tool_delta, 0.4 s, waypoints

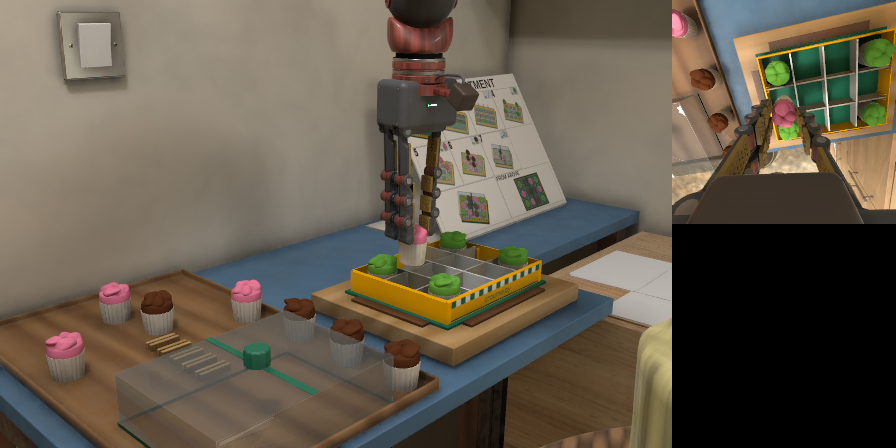R 97 255 892, -1 100 0, 81 1 59, 33. Camera 393, 0 28 96, 100 0 0

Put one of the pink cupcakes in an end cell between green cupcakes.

R499499504500500500498
